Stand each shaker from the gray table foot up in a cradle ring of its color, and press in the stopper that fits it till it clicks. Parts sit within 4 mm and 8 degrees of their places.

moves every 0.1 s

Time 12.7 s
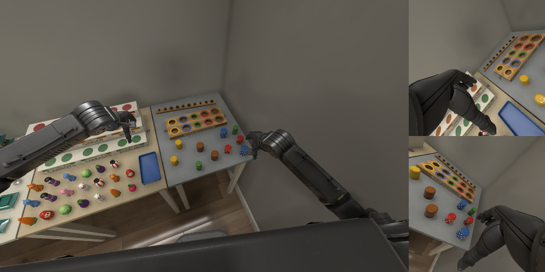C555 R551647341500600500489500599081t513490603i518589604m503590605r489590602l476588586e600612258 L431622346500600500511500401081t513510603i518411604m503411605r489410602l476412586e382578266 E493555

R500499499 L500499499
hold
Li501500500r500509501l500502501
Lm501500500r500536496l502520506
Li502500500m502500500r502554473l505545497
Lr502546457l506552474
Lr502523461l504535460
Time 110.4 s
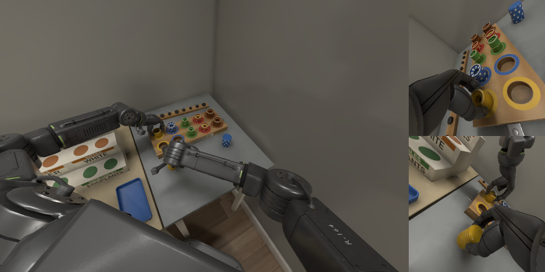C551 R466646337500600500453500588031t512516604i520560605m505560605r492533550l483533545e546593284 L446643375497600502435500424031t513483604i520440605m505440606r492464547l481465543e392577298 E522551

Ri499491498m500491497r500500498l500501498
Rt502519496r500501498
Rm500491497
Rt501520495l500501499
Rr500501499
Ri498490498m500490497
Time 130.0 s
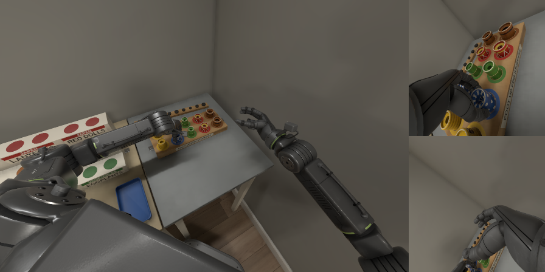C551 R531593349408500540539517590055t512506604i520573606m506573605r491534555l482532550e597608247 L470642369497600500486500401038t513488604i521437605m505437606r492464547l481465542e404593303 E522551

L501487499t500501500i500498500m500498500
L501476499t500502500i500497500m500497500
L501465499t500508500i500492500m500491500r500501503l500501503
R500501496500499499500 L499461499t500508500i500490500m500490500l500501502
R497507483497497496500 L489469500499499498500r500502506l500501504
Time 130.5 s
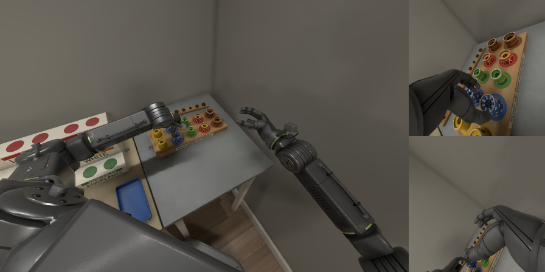C551 R531593349408501539539517591055t512506604i520573606m506573605r491534555l482532550e597608247 L469631369497600500486500401054t513495605i520428605m505428606r492465549l481466544e403590304 E522551

R493515466493494491500e518491485 L477481502498498497500l501502503e482478496
R490522451490492488500e524488478 L465493503497497497500r500500503l501501504e477474491
R487526442488490486500 L458498504496496498500r500500503
R488529437489491487500 L454501504494497501500r500500502l500500503
R489530435491492490500 L453504504492498504500
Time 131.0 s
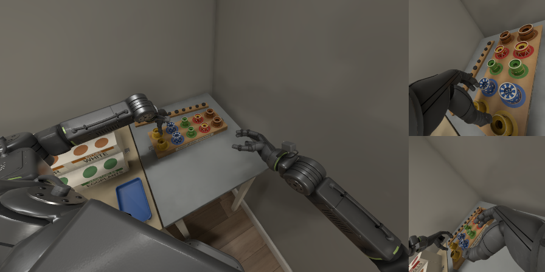C551 R527604328406521528533524591055t512506604i520573606m506573605r491534555l482532550e605605238 L455629370500600494490494401058t513497604i520426605m505426606r492466555l482467549e395580301 E522551

R493530433495495495500 L454506504491500507500r500500501
R495530433498498500500 L456507502490501509500
R498529434501501505500 L460507501490501510500
R500527437503503507500 L464506500491501510500
R501524444504503508500 L470506500493501508500
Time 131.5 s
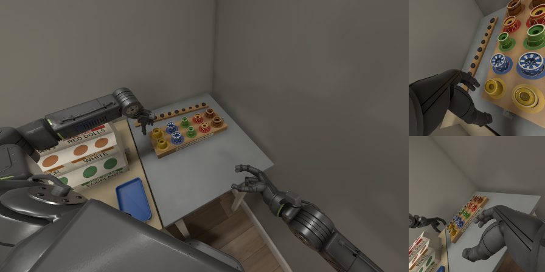C551 R526616302406519528532526591055t512506604i520573606m506573605r491534555l482532550e606607213 L437632372487597481491480402058t513497604i520426605m505426606r492466555l482467550e392574300 E522551

R501520455503503506500 L476505500494501507500
R500512471502502504500 L484503500
hold
R500502495
L500499500500500501500
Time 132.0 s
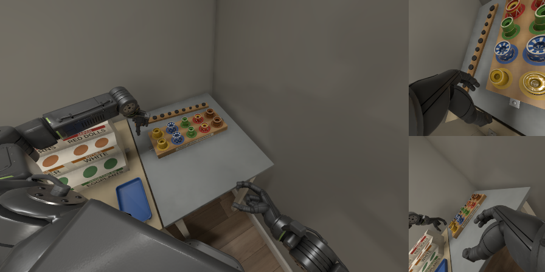C551 R526620293406514530533525591055t512506604i520573606m506573605r491534555l482532550e603607198 L432633372483596477491475404058t513497604i520426605m505426606r492466555l482467550e392573300 E522551

L501499499
hold
hold
Li499499500m500501499
Lt500503500i498495500m499512496
Lt499508500i495490500m499527485
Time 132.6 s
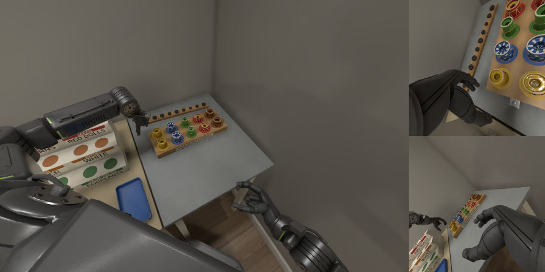C551 R525620293406514530533525591055t512506604i520573606m506573605r491534555l482532550e603607198 L432633372482596477491475404058t513497604i520425605m505428605r492466555l482467550e392573300 E522551

L500499499t499512499i494487499m499533470
Lt500511499i495490499m501526465
Li497495499m501513474
Lm501504488
Lm500501494
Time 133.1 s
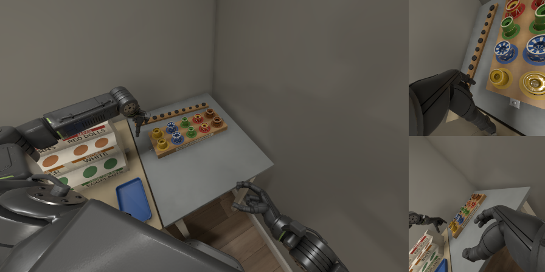C551 R525620293406514530533525591055t512506604i520573606m506573605r491534555l482532550e603607198 L432633372482596477491475404060t513510603i513412604m505464567r492466555l482467550e392573300 E522551

Lm500500496
hold
Le502510498
Le504519496
L501499499e506526494
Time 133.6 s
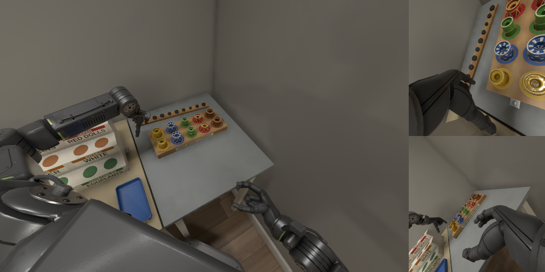C551 R525620293406514530533525591055t512506604i520573606m506573605r491534555l482532550e603607198 L432633372482596477491475403060t513510603i513411604m505464563r492466555l482467550e392576299 E522551

Le507528493
hold
hold
L500499499
hold
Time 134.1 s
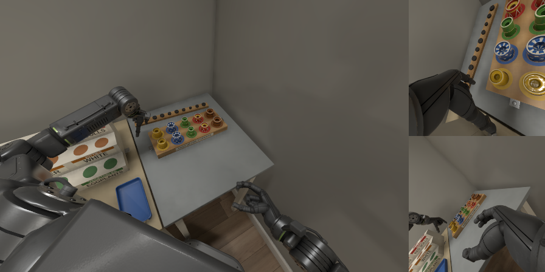C551 R525620293406514530533525591055t512506604i520573606m506573605r491534555l482532550e603607198 L432633372482596477491475404060t513510603i513411604m505464563r492466555l482467550e394582298 E522551

hold
B502498496
B509494485
B518487468
B528481452
B534475439
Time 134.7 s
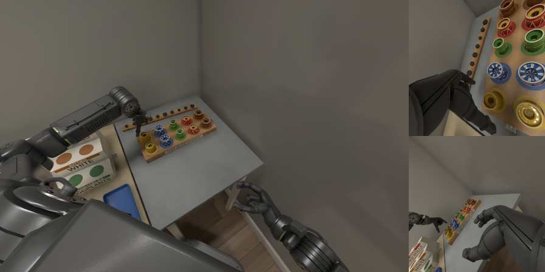C551 R526619294406514530533525591055t512506604i520573606m506573605r491534555l482532550e604607199 L433633372483596477491476403060t513510603i513411604m505464563r492466555l482467550e396583299 E522551

B539471431
B540469428
B539471430
B535474436
B530478447
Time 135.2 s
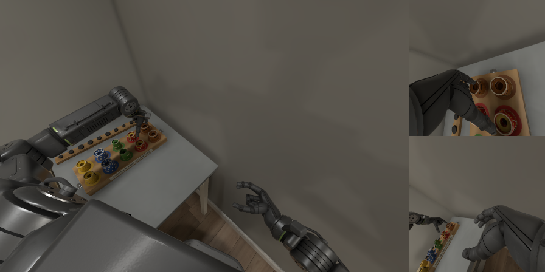C551 R525620293406514530533525591055t512506604i520573606m506573605r491534555l482532550e602607197 L431633372482596477491475404060t513510603i513411604m505464563r492466555l482467550e393582297 E522551

B522484462
B512491479
hold
hold
hold
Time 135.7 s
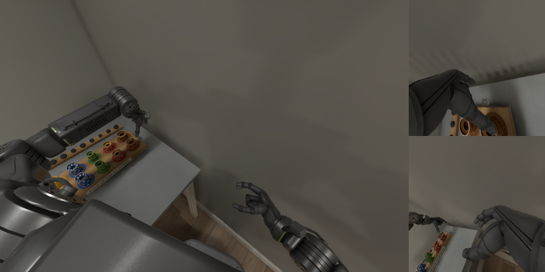C551 R525619293406514530533525591055t512506604i520573606m506573605r491534555l482532550e602607198 L431632371482596477491475403060t513510603i513411604m505464563r492466555l482467550e393582297 E522551

hold
hold
hold
hold
hold
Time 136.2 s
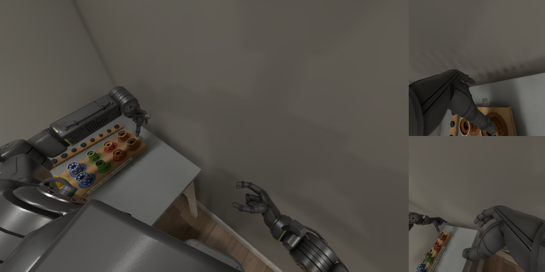C551 R525620293406514530533525591055t512506604i520573606m506573605r491534555l482532550e602607198 L432633372482596477491475404060t513510603i513411604m505464563r492466555l482467550e394582298 E522551

hold
hold
hold
E508499
E531495
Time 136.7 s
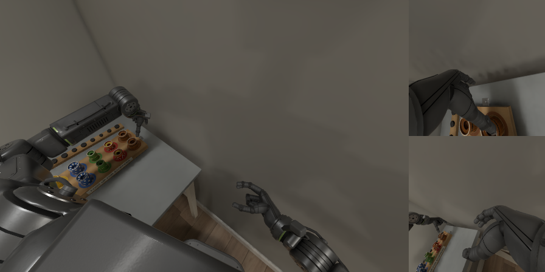C551 R526620293406514531533525591055t512506604i520573606m506573605r491534555l482532550e602607197 L432633372482596477491475404060t513510603i513411604m505464563r492466555l482467550e394582298 E522551

E564491
E598486
E622483
E631481
E622483
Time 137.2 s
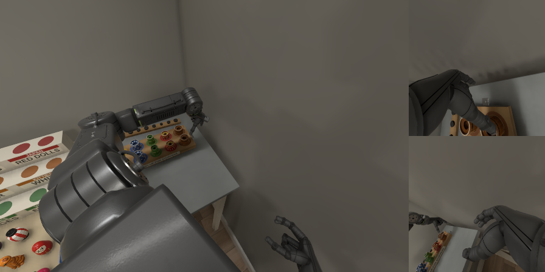C547 R550621274430514570571525566055t512506604i520573606m506573605r491534555l482532550e574608154 L502634387474596488448475418060t513510603i513411604m505464563r492466555l482467550e435583339 E549547

E597486
E561491
hold
hold
hold
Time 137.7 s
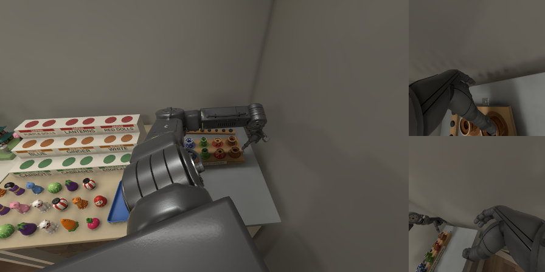C545 R561622255458514590589525538055t512506604i520573606m506573605r491534555l482532550e544609134 L554635377471596497424475440060t513510603i513411604m505464563r492466555l482467550e474584354 E569544

hold
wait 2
L494500515501494497500t500498501i499507502e495488504
L488501533503488494500t500493501i499513495e490481505
L481502552504482490500t500490498i500516491
L477502562505478488500t500488494i500512487
